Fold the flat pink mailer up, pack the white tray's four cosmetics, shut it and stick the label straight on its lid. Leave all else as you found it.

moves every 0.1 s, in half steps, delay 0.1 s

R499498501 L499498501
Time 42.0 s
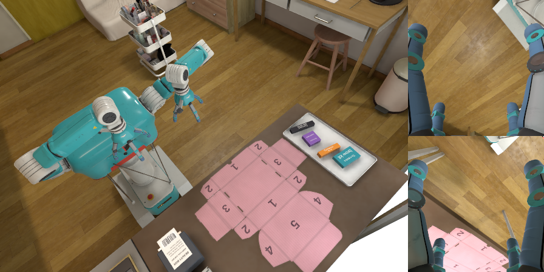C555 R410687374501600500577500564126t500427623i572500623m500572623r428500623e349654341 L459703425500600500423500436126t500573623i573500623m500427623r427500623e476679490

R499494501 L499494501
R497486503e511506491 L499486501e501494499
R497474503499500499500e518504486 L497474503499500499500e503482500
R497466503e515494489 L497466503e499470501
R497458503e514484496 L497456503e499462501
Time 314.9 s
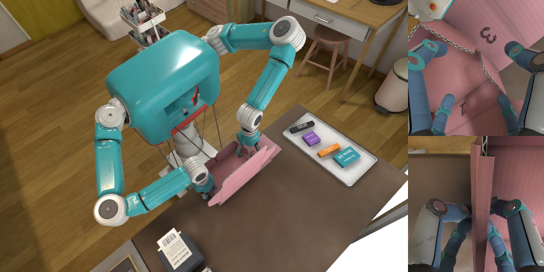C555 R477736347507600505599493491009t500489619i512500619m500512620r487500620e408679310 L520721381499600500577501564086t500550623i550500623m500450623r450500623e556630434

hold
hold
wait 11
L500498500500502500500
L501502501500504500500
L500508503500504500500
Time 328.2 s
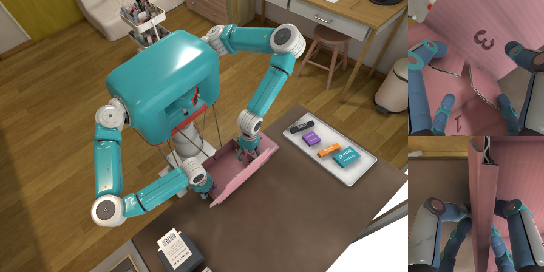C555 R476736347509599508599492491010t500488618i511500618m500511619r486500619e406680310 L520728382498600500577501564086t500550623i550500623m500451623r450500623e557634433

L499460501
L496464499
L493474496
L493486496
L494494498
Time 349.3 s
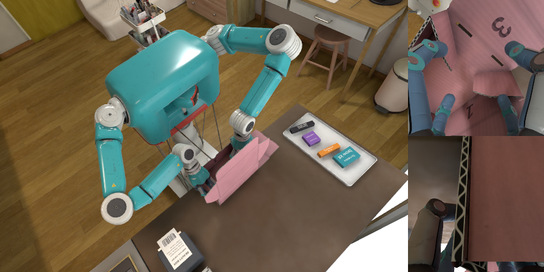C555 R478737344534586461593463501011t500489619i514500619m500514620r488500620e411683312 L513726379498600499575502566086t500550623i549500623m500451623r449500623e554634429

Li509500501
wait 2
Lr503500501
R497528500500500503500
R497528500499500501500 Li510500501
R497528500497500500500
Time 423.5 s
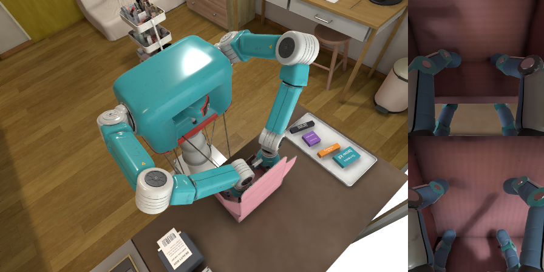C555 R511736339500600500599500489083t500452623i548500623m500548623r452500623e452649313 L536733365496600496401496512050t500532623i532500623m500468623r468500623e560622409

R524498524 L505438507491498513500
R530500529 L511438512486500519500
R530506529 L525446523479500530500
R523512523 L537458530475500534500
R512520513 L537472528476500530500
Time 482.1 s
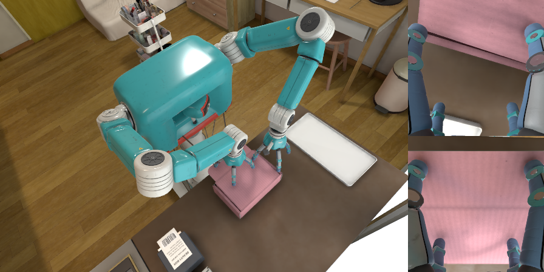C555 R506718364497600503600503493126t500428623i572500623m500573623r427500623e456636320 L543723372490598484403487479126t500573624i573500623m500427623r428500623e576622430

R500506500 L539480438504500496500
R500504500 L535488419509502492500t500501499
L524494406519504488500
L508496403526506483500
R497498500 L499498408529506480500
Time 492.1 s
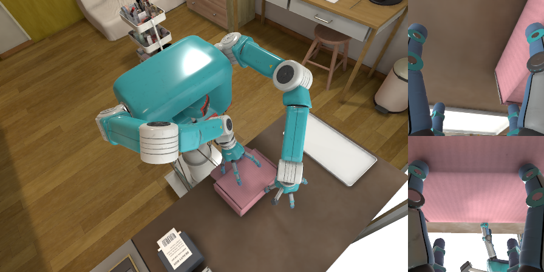C555 R511716359529590467595469500126t500428623i568500625m500573623r427500623e461622333 L550729341509598516402511486126t500574623i573500623m500427623r425500622e556642397

Ri501500500 Lt500502499r517500506
Ri502500500
Ri502500499
R499498504i502500499e503494508 Lr518500505
R496500507501502501500i503500499 Lt500501499
R492502515503502503500 Lr518500505
R487504523504504504500i503500499 Lt500501500r518500505
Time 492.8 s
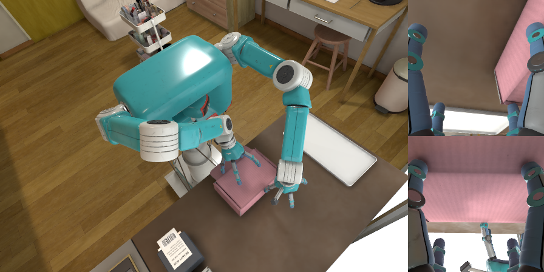C555 R511717360529590468595469499126t500427623i570500624m500573623r427500623e461621334 L550729341509598516402511486126t500574622i573500623m500427623r426500623e556642397

R482506529504504504500 Lt500500501
R481510531504502504500i501500500
R483512525 Lt500499500
R486512519503500503500 Lr518500506
R489514512500500500500
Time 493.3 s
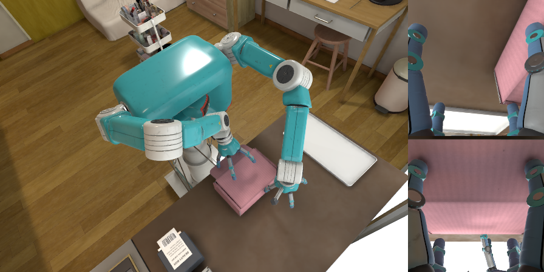C555 R507719367525592470596472496126t500427623i573500623m500573623r427500623e464622336 L550729341508598516402511486126t500574623i573500623m500427623r427500623e556642397

R497520503497500497500
R504524496493500496500 Lr519500506
R508524491488500492500 L500512500
R511520488487500488500e516526506
R512512487488500489500i498500500e510526495
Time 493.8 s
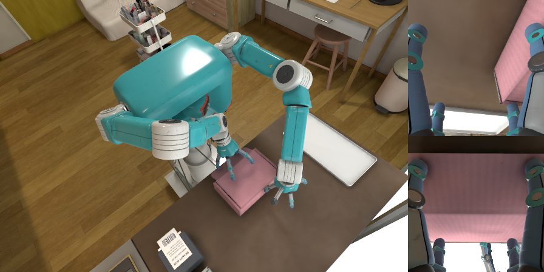C555 R506725367529589465595468497126t500427623i574500623m500573623r427500623e468628338 L550729341508598516401511487126t500573623i573500623m500427623r427500623e556642397

R513504482488500492500e507520498 Lt500499500
R516498482490500494500i498500500
R516494482493500493500i497500500
R513492485494502495500t500503501 Lt500501500
R509492490i496500502 Lr519500505
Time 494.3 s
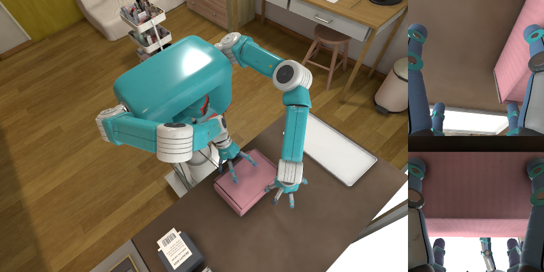C555 R509726364534585460593463500126t500425622i575500622m500573623r427500623e468630338 L550729341508598516402511486126t500571623i573500623m500427623r427500623e556642397

Rt500504501i495500502 Lt500502500
Ri494500503
R507496495 Lt500503499
Rt500504502
Ri493500503
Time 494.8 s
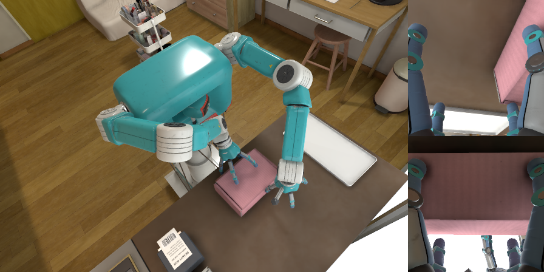C555 R509726363534585459593462500126t500426622i575500622m500573623r427500623e468630338 L550729341508598516402511486126t500571624i573500623m500427623r427500623e556642398

R507494493
R509494490t500504502i493500504 Lt500504498
R512492489i492500504
R512490489497500497500t500505502
R512486489496500496500i491500503
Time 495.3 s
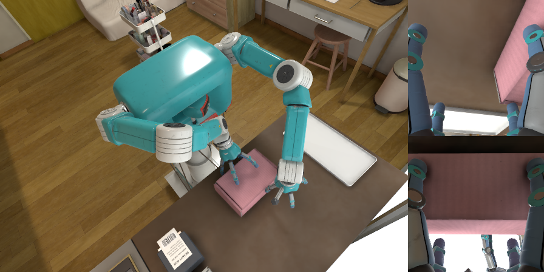C555 R510725362534585459593463500126t500427623i575500623m500573623r427500623e468630338 L550729341508598516402511486126t500571623i573500623m500427623r427500623e556642398

R511484488 Lt500505498
R509484490t500505501
R509486490
R508488491i491500503
R508490494
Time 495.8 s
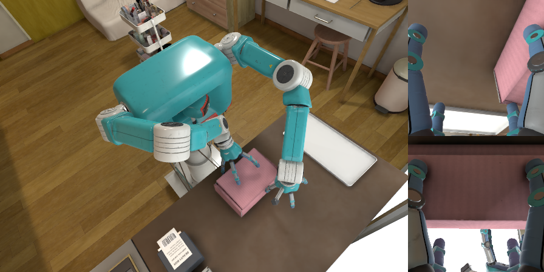C555 R511723361535584459592462502126t500427623i574500623m500573623r427500623e467628337 L551729341509598516402511485126t500572623i573500623m500427623r428500623e556642398

hold
Ri491500503 Lt500506498
Rt500505502
Lr518500506
R505492494i490500503
R505490494
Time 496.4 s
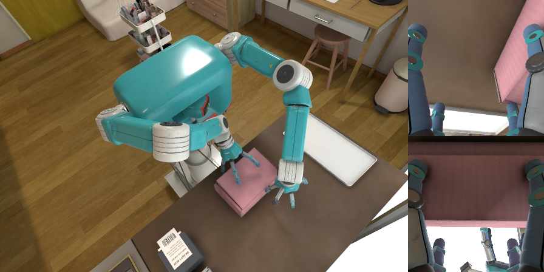C555 R511722361535584459592462502126t500427623i573500623m500573623r427500623e467628337 L551729341509598516402511485126t500572624i573500623m500427623r427500623e556642398

R505484494t500505502
R505478494i491500504 Lt500507497
R505474494
R505472494 Lr518500505
R507470493i491500503
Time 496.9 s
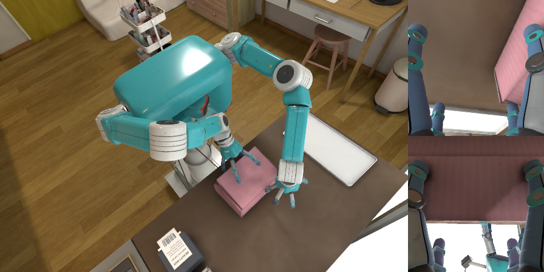C555 R512718361535584458592462501126t500428624i572500624m500573623r427500623e465625337 L551729341509598516402511486126t500572624i573500623m500427623r427500623e556642398

R507468493
R506468490501502499500t500503501e486478498
R508472488504502501500t500502501
R509478487503500503500
R512484487503500503500t500501501i493500502 Lt500507497
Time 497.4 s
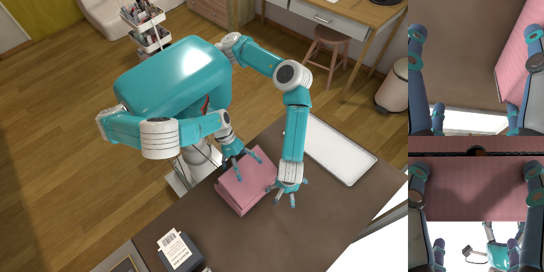C555 R513711359535585460593462500126t500429624i572500624m500573623r427500623e462620335 L551729341509598516402511485126t500572624i573500623m500427623r427500623e556642398

R510490485503502503500 Lr518500505
R509494487503502503500t500501500
hold
Lt500507496
R501498496
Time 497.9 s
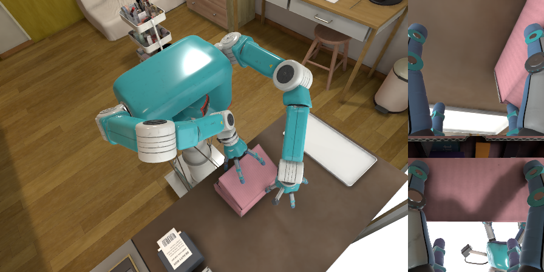C555 R515710357532587462594465499126t500428624i572500623m500573623r427500623e460620333 L551729341509598516402511485126t500573624i573500623m500427623r427500623e556642398

Rt500501500i494500502
Lr518500505
Rt500501500
R501500496t500500501
R501504496500500500500t500499500
R503510497501500501500i494500502
R501516496503502503500
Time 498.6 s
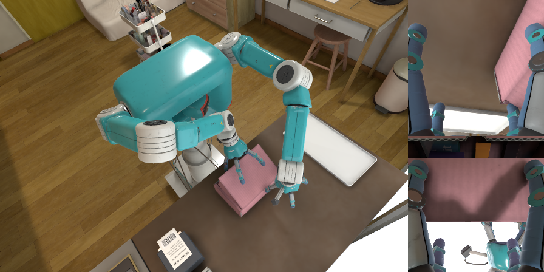C555 R515711357532587463594465499126t500427623i572500623m500573623r427500623e460621333 L551729341509598516402511485126t500573623i573500623m500427623r427500623e556642397

R501520496504502504500 Lt500506498
R501522496506502505500
R502520494510500509500t500501500
R502516494516500515500
R502514494519502517500
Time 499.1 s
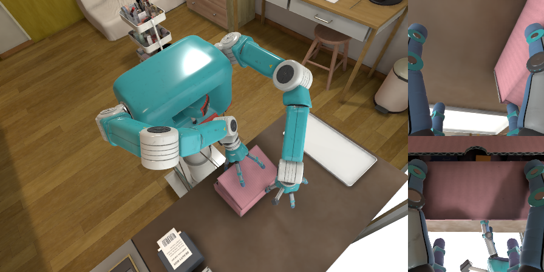C555 R515716357527591468595470497126t500427623i572500623m500573623r427500623e461625331 L551729341509598516402511486126t500573623i573500623m500427623r427500623e556642397

R501512496519502517500
R501508499518500516500
R500506500516500512500i495500502e497514489
R497506500513500509500
R496504502512500511500
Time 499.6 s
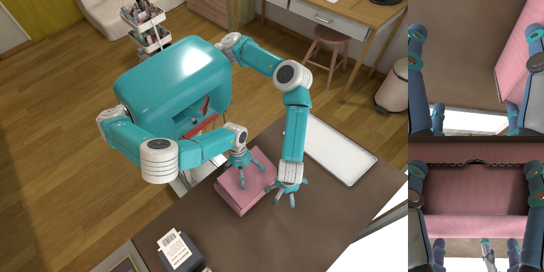C555 R514720358513598485599486493126t500427623i572500623m500573623r427500623e459631325 L551729341509598516402511486126t500573623i573500623m500427623r428500623e556642398

R497504503512500511500
R496506504512500511500
R496508504512500511500i498500501 Lt500504498r517500505
R496508504512500511500r502500500
R497506503512500511500t500499500i501500500m500498501 Lt500503498
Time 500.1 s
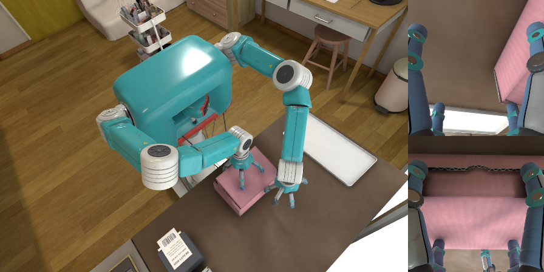C555 R513721359504600495600495492126t500428623i569500625m500574622r426500623e459635323 L550729341509598516402511486126t500575623i573500623m500427623r428500623e556642397

R497506503512500511500i501500500m500497501 Lt500502498
R497506503512500511500i502500499 Lt500501499
R497504503510500509500i502500499m500496502 L497510500
R496494502507498507500t500509500i494500498m500489501r510500500 L499504499t500500501
R494480498503496503500t500513500i490500499m500485501r514500500 L501494499t500499501r516500505
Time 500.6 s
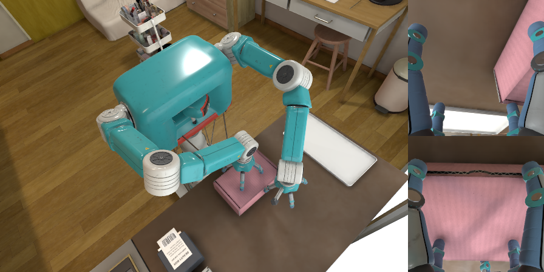C555 R513722359496600505600505492126t500427623i571500624m500575622r427500623e458640321 L550729341508598517401511487126t500576621i573500623m500427623r428500623e556642397

R484462485499486499500t500512500i490500499r513500500 L504480496t500488502i491500500m500509500r512500501
R468448466495468493500t500509500i490500500m500489500r512500500 L509464490494502500500t500485501i487500500m500513500r510500499
R453448450495454493500t500506500i489500500m500489500r512500500e438464464 L510450498493506502500i488500500m500512500
R443456438497444495500t500505500i488500500m500488500r513500500e425466460 L507442522490512505500t500491500i489500500m500511500r505500498
R446466444497448497500t500505500i489500500m500489500r512500500e430478464 L502446552489520509500t500494500i488500500m500512500r508500499
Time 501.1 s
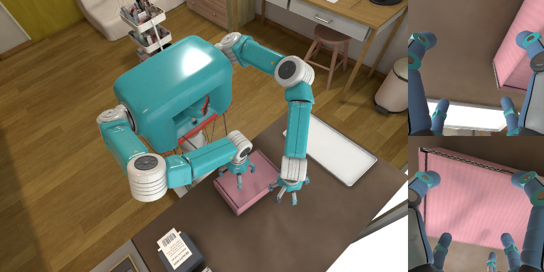C555 R505712350498600502598501519097t500443623i554500623m500554623r447500623e445632313 L552720340508599512401509489108t500561623i560500623m500440623r442500624e559635402

R461478460497462497500t500506500i489500500m500489500r512500500 L495454575487524512500t500494500i488500500m500512500r510500499
R477486477499478499500t500508500i488500500m500488500r512500500 L489464579487524512500t500494500i488500500m500511500r511500500
R491494492t500509500i488500500m500488500r512500500 L489476560489518509500t500493500i488500500m500512500r512500500e535466563
R499498499500498500500t500509500i488500500m500488500r512500500 L492486536495510506500t500492500i488500500m500512500r512500500e515480535
Rt500508500i488500500m500488500r511500500 Lt500492500i488500500m500512500r512500500e505494512
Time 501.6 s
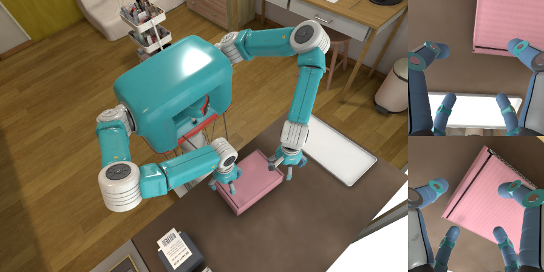C555 R498708342500600500591500542074t500452623i539500623m500539623r463500623e437630309 L551711356501600500400501507084t500552623i545500623m500455623r454500623e570624419

Rt500511500i494500500m500494500r505500500 L499498504t500491500i490500500m500510500r511500500
R499496501t500512500i494500500m500494500r505500500 Lt500492500i495500500m500505500r505500500
Rt500512500i496500500m500496500 Lt500488500i496500500m500504500r505500500
Rt500504499i491500498m500491498r508500498 Lt500497499m500503499
Rt500514494i476500490m500476490r523500490 Lt500485496i477500492m500523492r523500492
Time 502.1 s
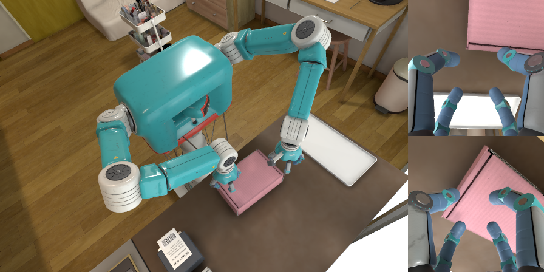C555 R498708342500600500590500543044t500470624i528500623m500528623r473500623e437631309 L551710357500600500400500508057t500537624i533500623m500467623r467500623e571623421

Rt500504499i495500499m500495499r505500499 L497498503t500496500i499500500m500501500r501500500
Rt500513496i486500494m500486494r513500494 Lt500491498i489500496m500511497r511500496
Rt500497503i512500505m500512505r487500505 Lt500502502i510500503m500490503r490500503
hold
Ri513500504m500513504
